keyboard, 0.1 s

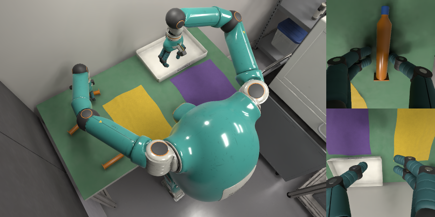R 60 864 680, 0 100 0, -82 0 -57, 49, tips 0 -34 145, 12 33 147, -12 33 147. L -378 1184 679, -3 100 3, -31 -4 95, 32, tips 0 24 145, 12 -25 146, -12 -25 146. Base. Camera 1201, 2 89 45, 100 -2 0

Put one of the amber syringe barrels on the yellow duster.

L> r2 x8 thumb 0 -2 0 index 0 1 0 middle 0 2 0
